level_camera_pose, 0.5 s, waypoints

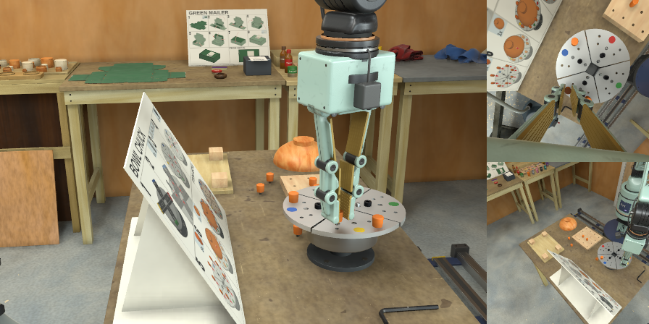R 147 369 830, 0 100 0, 88 0 48, 16. Base. Camera 507, 0 34 94, 100 1 0
R537592457500600500588500548016 B500500500

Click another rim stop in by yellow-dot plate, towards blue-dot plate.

R537593457500600500588500548000
